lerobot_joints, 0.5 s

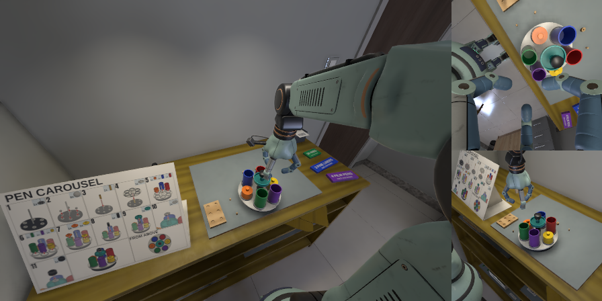R joints 20 -8 113 2 69 40, 324 -113 267, 0 0 -100, 48 -88 0, 50, tips 0 -33 134, 29 17 134, -29 16 134. Torso joints 293. Base. Camera 51 177 649, 72 -30 -62, -38 -93 0
{"j1.pos": 20.0, "j2.pos": -8.4, "j3.pos": 113.2, "j4.pos": 2.3, "j5.pos": 68.7, "j6.pos": 40.5, "grip.pos": 35, "thumb_x.pos": 0.0, "thumb_y.pos": -32.7, "thumb_z.pos": 133.9, "index_x.pos": 28.6, "index_y.pos": 16.6, "index_z.pos": 133.6, "middle_x.pos": -28.5, "middle_y.pos": 16.1, "middle_z.pos": 133.5, "t1.pos": 293.0, "forward.pos": 0.0, "left.pos": 0.0, "turn_left.pos": 0.0}

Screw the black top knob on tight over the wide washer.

{"done": true}
